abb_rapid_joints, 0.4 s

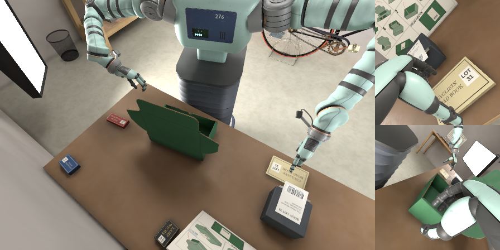R joints -10 80 4 129 137 -64 -43, 296 -262 152, 0 24 -97, 17 96 24, 36, tips 13 15 104, 18 64 105, 3 64 105. L joints 94 94 -128 110 40 -11 67, 445 402 75, 1 0 -100, -96 28 -1, 55, tips 12 7 104, 13 -85 105, 5 -37 63. Torso joints 247. Base. Camera 827 129 761, -53 -18 -83, -26 96 -5
T_ROB_R: MoveAbsJ [-10.3,80.2,3.7,128.9,136.7,-64.5,-43.4], vmax, fine, tool0;
T_ROB_R: g_MoveTo 35.9;
T_ROB_R: Set_thumb [13.0,15.1,104.3];
T_ROB_R: Set_index [17.9,63.6,105.2];
T_ROB_R: Set_middle [3.1,63.6,104.9];
T_ROB_L: MoveAbsJ [93.7,93.7,-127.9,110.5,39.9,-11.1,66.7], vmax, fine, tool0;
T_ROB_L: g_MoveTo 55.0;
T_ROB_L: Set_thumb [12.5,6.8,104.3];
T_ROB_L: Set_index [13.0,-85.0,104.8];
T_ROB_L: Set_middle [5.4,-36.7,62.5];
Set_torso [247.4];
Set_base [0.0,0.0,0.0];

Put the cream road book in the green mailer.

T_ROB_R: g_MoveTo 36.0;
T_ROB_R: Set_index [18.0,62.8,105.2];
T_ROB_R: Set_middle [3.1,63.4,105.0];
T_ROB_L: g_MoveTo 80.6;
T_ROB_L: Set_thumb [11.8,29.6,90.6];
T_ROB_L: Set_index [17.5,-108.4,91.3];
T_ROB_L: Set_middle [3.3,-99.5,94.7];
